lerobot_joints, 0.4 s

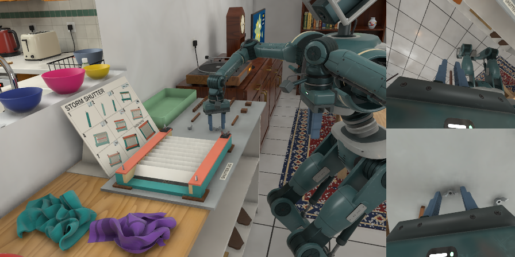R joints 87 60 -106 108 -97 73 130, 422 -282 29, 0 0 -100, 99 16 0, 46. L joints 105 90 -75 138 -67 110 -132, 255 330 253, 0 0 -100, -8 -100 0, 18. Torso joints 307. Base. Camera 613 1101 616, -6 -92 -39, -100 8 -5
{"right_j1.pos": 87.1, "right_j2.pos": 60.0, "right_j3.pos": -106.0, "right_j4.pos": 108.3, "right_j5.pos": -97.4, "right_j6.pos": 72.7, "right_j7.pos": 130.5, "right_grip.pos": 42, "left_j1.pos": 104.6, "left_j2.pos": 89.8, "left_j3.pos": -74.6, "left_j4.pos": 137.6, "left_j5.pos": -66.6, "left_j6.pos": 109.6, "left_j7.pos": -132.4, "left_grip.pos": 16, "t1.pos": 307.0, "forward.pos": 0.0, "left.pos": 0.0, "turn_left.pos": 0.0}

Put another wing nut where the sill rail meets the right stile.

{"right_j1.pos": 87.1, "right_j2.pos": 60.0, "right_j3.pos": -106.0, "right_j4.pos": 108.3, "right_j5.pos": -97.4, "right_j6.pos": 72.8, "right_j7.pos": 130.5, "right_grip.pos": 0, "left_j1.pos": 104.6, "left_j2.pos": 89.8, "left_j3.pos": -74.6, "left_j4.pos": 137.6, "left_j5.pos": -66.6, "left_j6.pos": 109.7, "left_j7.pos": -132.4, "left_grip.pos": 16, "t1.pos": 307.0, "forward.pos": 0.1, "left.pos": -0.1, "turn_left.pos": 0.0}
